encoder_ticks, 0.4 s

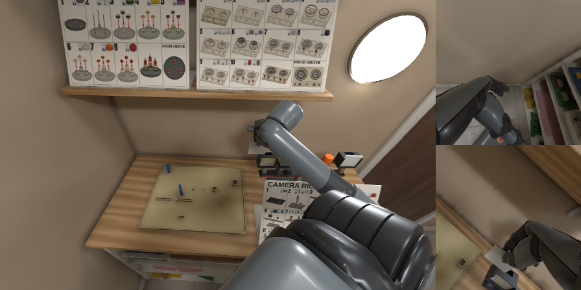R joints -25 45 27 138 29 -88 45, 392 -497 1226, 3 -3 -100, 79 -61 5, 0, tips 17 41 124, 24 56 125, 6 54 124, -14 43 56. L joints -27 7 9 74 61 -34 19, 245 303 725, 26 -76 -60, -49 -64 59, 96, tips 17 13 122, 29 -106 123, 6 -107 125, -18 -107 121. Torso joints 894. Base. Head -40 42. Camera 115 -54 1656, 57 -48 -67, -64 -77 0
1761,2565,2356,3613,2382,1049,2557,0,17,41,124,24,56,125,6,54,124,-14,43,56,1735,2122,2154,2885,2747,1657,2266,96,17,13,122,29,-106,123,6,-107,125,-18,-107,121,894,0,0,2048,1594,2525

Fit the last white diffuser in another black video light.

1686,2509,2435,3627,2408,1094,2476,0,21,65,113,23,42,119,6,41,117,-14,43,56,1736,2122,2153,2885,2745,1657,2268,96,17,13,122,29,-106,123,6,-107,125,-18,-107,121,895,0,0,2048,1594,2525
